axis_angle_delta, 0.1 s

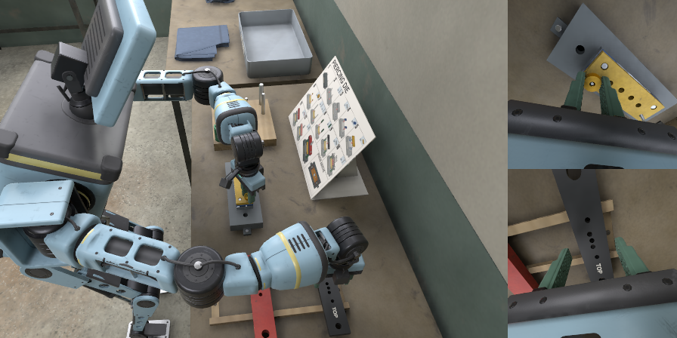R 677 -338 888, 0 0 -100, 100 0 0, 66. L 494 -49 898, 0 0 -100, -46 89 0, 23. Base. Camera 446 -709 1757, 7 66 -75, 99 -11 -1

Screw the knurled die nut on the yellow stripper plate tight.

right position: 0.0 0.0 0.0
left position: 0.0 0.0 0.0; rotation: 0.00 0.00 -1.00 4.5; gripper: 1.4
